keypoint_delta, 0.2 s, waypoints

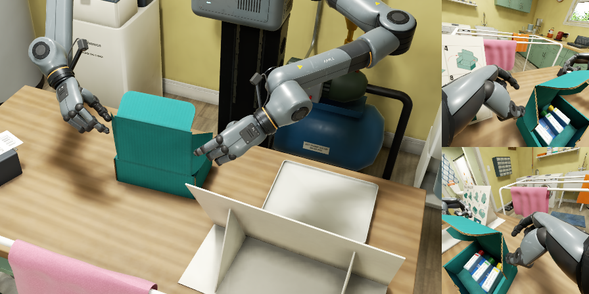R -257 818 1063, 70 71 -6, -4 -5 -100, 25, tips 17 18 123, 26 75 125, 6 44 74, -13 40 66. L -3 819 981, -63 70 33, 50 5 87, 25, tips 17 -18 123, 26 -75 125, 6 -44 75, -13 -40 67. Base. Camera 1001, 2 64 77, 100 -3 0

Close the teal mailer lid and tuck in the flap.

R513500499499501509501500500t500500500i500499500m500500500r500500500 L488500507507501506500500500t500500500i500499499m500500499r500500499 B500500500
